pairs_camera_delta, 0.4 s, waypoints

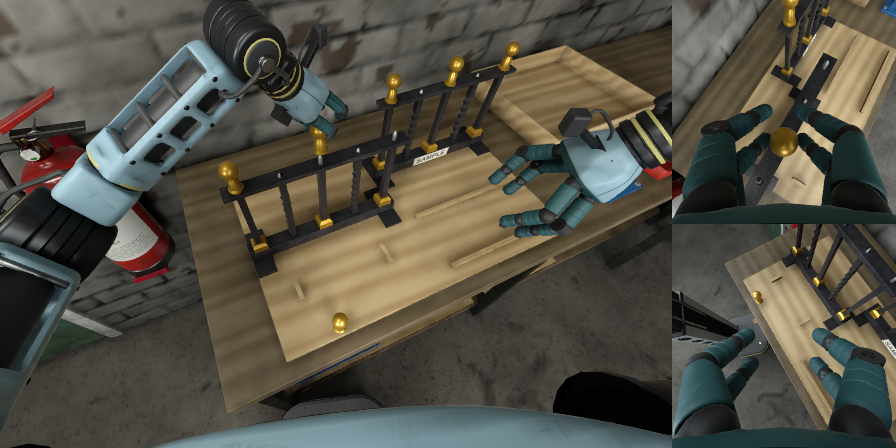R 249 -30 430, -57 41 71, 10 -83 55, 59, tips 18 -38 131, 19 37 131, -19 38 131, -19 -38 131. L -22 -185 533, 34 5 94, 81 49 -32, 23, tips 18 20 131, 19 -20 131, -19 -22 131, -19 22 131. Base. Head -6 56. Camera 696, 0 -55 -83

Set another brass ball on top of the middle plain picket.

R: position x=+0 y=+0 z=+0 grip=+1 thumb thumb_x=+0 thumb_y=+0 thumb_z=+0 index index_x=+0 index_y=+0 index_z=+0 middle middle_x=+0 middle_y=+1 middle_z=+0 ring ring_x=+0 ring_y=+0 ring_z=+0 | L: position x=-2 y=+6 z=+9 rotation rx=-0.1 ry=+0.1 rz=-0.6 thumb thumb_x=+0 thumb_y=+0 thumb_z=+0 index index_x=+0 index_y=-1 index_z=+1 middle middle_x=+0 middle_y=+14 middle_z=-4 ring ring_x=+0 ring_y=-14 ring_z=-4 | base forward=+0 left=+0 turn_left=+0.0
